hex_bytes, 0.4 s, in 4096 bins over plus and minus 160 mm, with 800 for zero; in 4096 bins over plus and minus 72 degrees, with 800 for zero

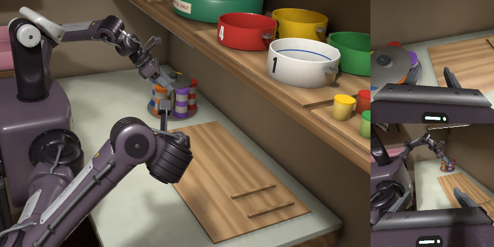R -50 500 798, -22 36 91, 97 0 23, 110. L -25 646 1407, 71 70 7, 10 0 -99, 60. Base. Camera 827, 3 50 87, 100 -5 0

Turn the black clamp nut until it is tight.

done
